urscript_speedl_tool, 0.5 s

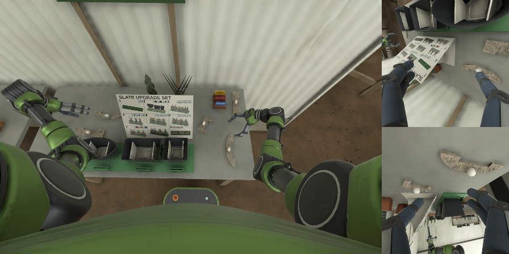R 256 878 412, -66 71 -24, 31 -3 -95, 84, tips 0 -52 146, 12 49 147, -12 50 147. L -555 720 420, 64 76 11, -77 62 14, 119, tips 0 69 145, 12 -68 146, -12 -68 147. Base. Camera 997, 0 90 43, 100 0 0

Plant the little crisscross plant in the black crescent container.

speedl(in_tool([0.002, 0.004, -0.003, 0.00, 0.00, 0.00]), a=5) # right
rq_move(83) # right
set_thumb([0.000, 0.000, 0.000]) # right
set_index([0.000, 0.000, 0.000]) # right
set_middle([0.000, 0.000, 0.000]) # right
speedl(in_tool([0.002, -0.007, 0.000, 0.00, 0.00, 0.00]), a=5) # left
rq_move(14) # left
set_thumb([0.000, 0.000, 0.000]) # left
set_index([0.000, 0.000, 0.000]) # left
set_middle([0.000, 0.000, 0.000]) # left
set_base([0.045, 0.039, 0.000])
